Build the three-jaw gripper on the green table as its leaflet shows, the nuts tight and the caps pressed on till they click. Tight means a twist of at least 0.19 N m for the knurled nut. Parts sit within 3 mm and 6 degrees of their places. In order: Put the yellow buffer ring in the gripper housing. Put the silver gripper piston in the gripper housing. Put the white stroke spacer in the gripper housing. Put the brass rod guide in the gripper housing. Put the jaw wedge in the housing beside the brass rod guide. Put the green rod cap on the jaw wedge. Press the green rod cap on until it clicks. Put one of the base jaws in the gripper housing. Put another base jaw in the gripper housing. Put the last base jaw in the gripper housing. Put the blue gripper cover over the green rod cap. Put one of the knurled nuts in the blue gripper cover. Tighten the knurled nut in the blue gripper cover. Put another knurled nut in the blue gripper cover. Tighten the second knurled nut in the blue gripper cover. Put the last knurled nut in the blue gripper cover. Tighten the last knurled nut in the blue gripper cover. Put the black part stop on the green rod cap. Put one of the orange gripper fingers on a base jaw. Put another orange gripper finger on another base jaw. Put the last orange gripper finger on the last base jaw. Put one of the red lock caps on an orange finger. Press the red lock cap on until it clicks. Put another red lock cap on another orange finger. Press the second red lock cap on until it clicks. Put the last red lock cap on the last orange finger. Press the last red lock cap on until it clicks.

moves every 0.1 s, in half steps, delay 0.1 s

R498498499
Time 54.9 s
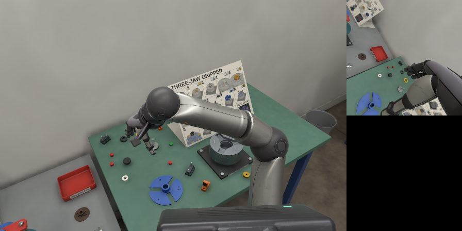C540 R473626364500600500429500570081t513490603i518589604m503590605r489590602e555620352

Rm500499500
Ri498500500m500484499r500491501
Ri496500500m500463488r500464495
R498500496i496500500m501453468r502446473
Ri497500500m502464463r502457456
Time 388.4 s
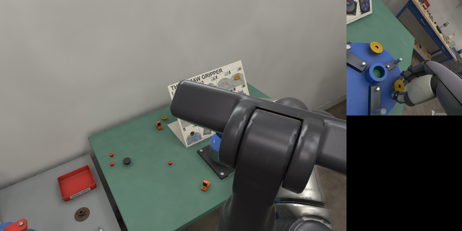C540 R555693418500600500598500521019t512523605i520555606m505554606r492534555e566605361

R498498499500550500500
R500498497500554500500i497486495m499487494r500500498
R500496497500554500500t506522492i498487496m499488495r500500498e483532514
R500498497500552500500t508521493i498488496m499489495r500500498
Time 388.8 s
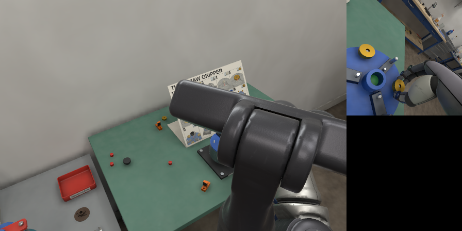C540 R555693418500600500600500492017t508524604i520554605m505553605r492534552e563609363

R500498497500536500500t509522492i498488496m500489496r500500498
Rt510525490i497487495m500488495r500500498
Rt512528488i497485495m499487494r500500498
Rt513529487m499486493r500500498
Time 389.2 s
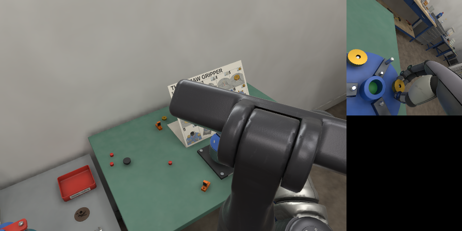C540 R555693417500600500597500477016t507525604i521553605m506553605r492534550e562612364

R498496499501502498500i496485494r500501498
Rt513529487i496484494m500487494
hold
Rt514529487r500501499
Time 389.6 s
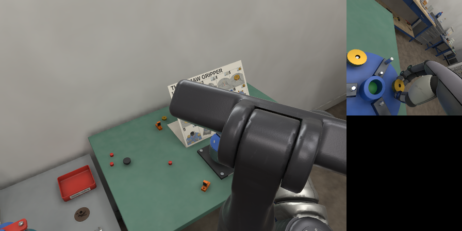C540 R555693417500600500597500476015t508525604i522553605m506553605r492535548e561612364

R500496500500508500500
R500496500500518500500t515529487
R500496500500528500500
R500498500500536500500
R500498500500532500500t516530486i495483493r500501500
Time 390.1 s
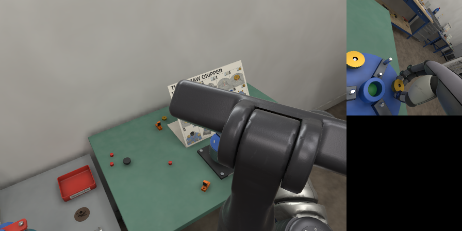C540 R555693417500600500594500467015t508525604i522553605m506553605r492536547e560614365

hold
Rt518530486m498486494
hold
hold
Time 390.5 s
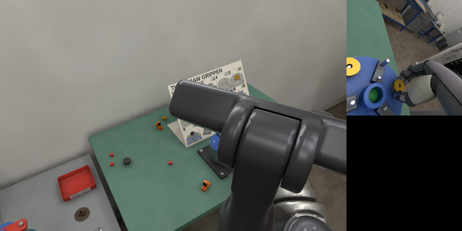C540 R555693417500600500590500457016t508525604i520554605m505552605r492536547e559616365

Rt513524491i497487496m500490496
Rt505508498i499495499m500497499
Rt500499500i500501500m501501500
Rt500498500i500502500m500502500
